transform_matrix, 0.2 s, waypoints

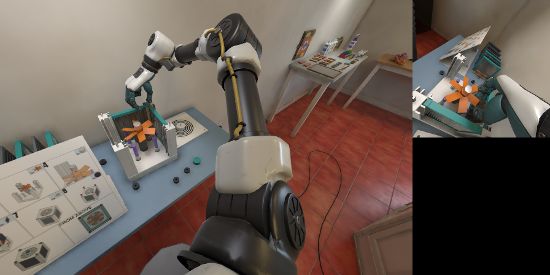R 501 -465 241, 0 1 -100, 46 89 1, 23, tips 15 28 125, 24 65 125, 6 66 125, -10 40 66, -21 39 60. Base. Head -64 42. Camera 70 -88 610, 26 -66 -70, -89 -44 8
matrix: -0.888 0.459 0.004 0.501 0.459 0.888 0.013 -0.465 0.003 0.013 -1.000 0.241; gripper: 0.023; thumb: 0.015 0.028 0.125; index: 0.024 0.065 0.125; middle: 0.006 0.066 0.125; ring: -0.010 0.040 0.066; little: -0.021 0.039 0.060
base: 0.000 0.000 0.000
head: -1.116 0.734

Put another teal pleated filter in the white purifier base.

matrix: -0.889 0.458 -0.001 0.505 0.458 0.889 0.007 -0.461 0.004 0.006 -1.000 0.241; gripper: 0.022; thumb: 0.015 0.029 0.124; little: -0.021 0.039 0.059
base: 0.014 0.024 0.088
head: -1.113 0.733
